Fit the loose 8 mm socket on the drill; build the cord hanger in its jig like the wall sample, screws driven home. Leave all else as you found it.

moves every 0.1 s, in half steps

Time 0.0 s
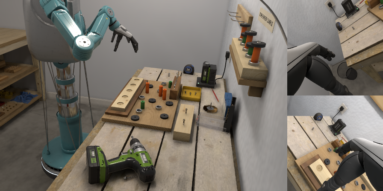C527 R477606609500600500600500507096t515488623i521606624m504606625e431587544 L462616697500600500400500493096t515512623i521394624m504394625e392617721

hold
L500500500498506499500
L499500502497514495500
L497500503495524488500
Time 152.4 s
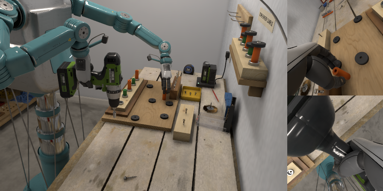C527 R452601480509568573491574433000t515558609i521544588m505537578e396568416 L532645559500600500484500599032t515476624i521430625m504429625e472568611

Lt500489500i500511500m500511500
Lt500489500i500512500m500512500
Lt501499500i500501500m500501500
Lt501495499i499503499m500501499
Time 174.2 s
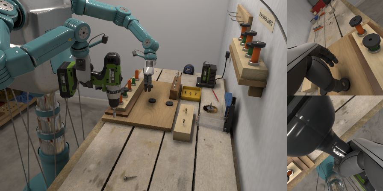C527 R452601480509568573491574433000t514558609i521544588m505537578e396568416 L508638552499600499497501600050t515486624i521421625m504420625e470563626

L536522506
L517520504503500497500
hold
hold
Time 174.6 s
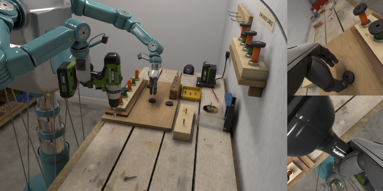C527 R452601480509568573491574433000t514558609i521544588m505537578e396568416 L515642552500600500497500600050t515486624i521421625m504420625e470566622

hold
L499506502
L500516500
L500530500
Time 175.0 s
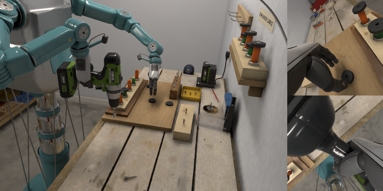C527 R452601480509568573491574433000t514558609i521544588m505537578e396568416 L515643552500600500497500600050t515486624i521421625m504420625e470567621

L500540500
L499546502
L500544500
L502534501
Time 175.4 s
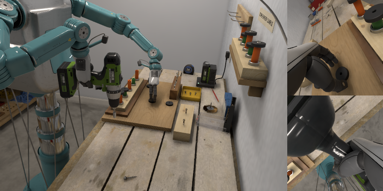C527 R452601480509568573491574433000t514558609i521544588m505537578e396568416 L515653552500600500497500600050t515486624i521421625m504420625e469573617

L500522500
L499510502
L499504502
hold
hold
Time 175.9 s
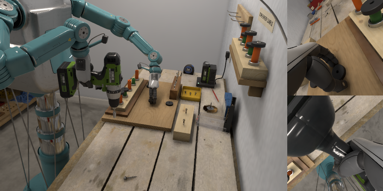C527 R452601480509568573491574433000t514558609i521544588m505537578e396568416 L515656552500600500497500600051t515486624i521421625m504420625e468575616

Lt500497500i500503500m500503500
Lt500491500i500508500m500508500
Lt500488500i500512500m500512500
Lt500499500i499500500m500501500
Lt500495499i500503499m500500499
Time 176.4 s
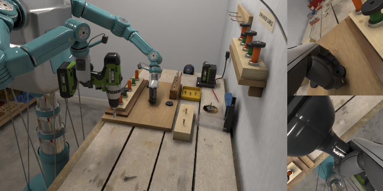C527 R452601480509568573491574433000t514558609i521544588m505537578e396568416 L515656552500600500497500600036t515479625i521428625m504428625e468575616

Lt501489498i499506499m500501499
L499496502t501484497i500510498m500505499
L497484500m500505499
L495468503498502499500i500511498m500506499
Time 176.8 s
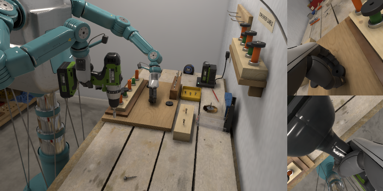C527 R452601480509568573491574433000t514558609i521544588m505537578e396568416 L515655552500600500497500600033t515476624i521428625m504427625e469574616

L484446507500506500500t501486497e506460536
L469430516500506500500e504446555
L446428525499508502500e494442573
L427434536499508502500
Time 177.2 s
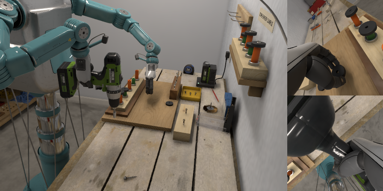C527 R452601480509567573491574433000t514558609i521544588m505537578e396568416 L509642555501600500502500600033t515476624i522429625m504428625e469564628

L416440539499508502500
L416444539500508500500
L421450536502508501500
L429456532500508503500
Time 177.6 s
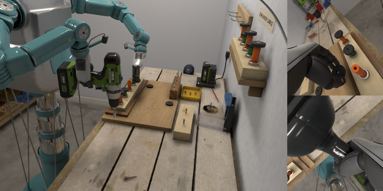C527 R452601480509567573491574433000t514558609i521544588m505537578e396568416 L492630563501600500507500600033t515476624i522429625m504428625e462555644

L448466525499506502500e476478535
L466478516
L482490509
hold
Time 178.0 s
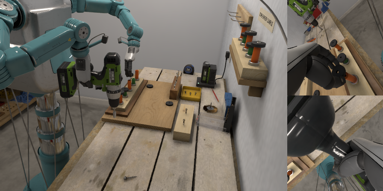C527 R452601480509568573491574433000t514558609i521544588m505537578e396568416 L484625567500600500510500600033t515476624i522429625m504428625e458552650

L500500500502502501500
hold
L500498500
hold
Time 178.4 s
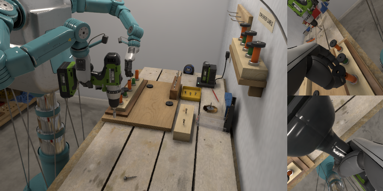C527 R452601480509568573491574433000t514558609i521544588m505537578e396568416 L484625567500600500511500599033t515476624i522429625m504428625e459552649

L497506503498500499500
L497518503497500500500
L497526503497500500500
L499524502
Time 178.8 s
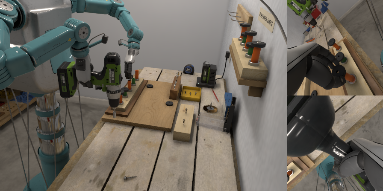C527 R452601480509568573491574433000t514558609i521544588m505537578e396568416 L484628567500600499510501599033t515476624i522429625m504428625e458554649

L499518502
L499516502
L499512502
L499510502
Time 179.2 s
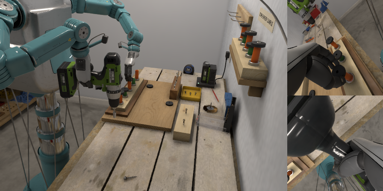C527 R452601480509568573491574433000t514558609i521544588m505537578e396568416 L484632567500600499510501599033t515476624i522429625m504428625e458555649

L499506502
hold
hold
Lt501489498i499507499m501504499
Lt500496500i500503500m500501500
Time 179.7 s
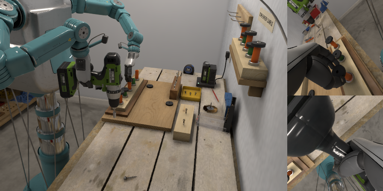C527 R452601480509568573491574433000t514558609i521544588m505537578e396568416 L484633567500600499511501599033t515476624i522429625m504428625e458556649

Lt500501500i500499500m500499500
Lt500501500i500499500m500499500
Lt500501500i500498500m500498500
Lt500502500i500498500m500497500
